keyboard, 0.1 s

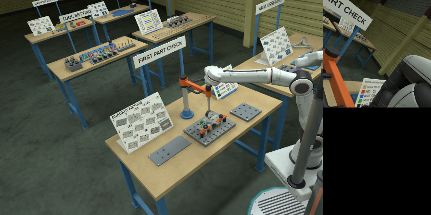R 199 816 1362, 4 91 41, 13 -41 90, 0, tips 30 62 114, 25 66 176, 9 62 105, -14 57 94, -32 55 85. Base. Camera 1211, -8 57 81, 99 14 0

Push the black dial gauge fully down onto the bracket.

> index 0 1 0
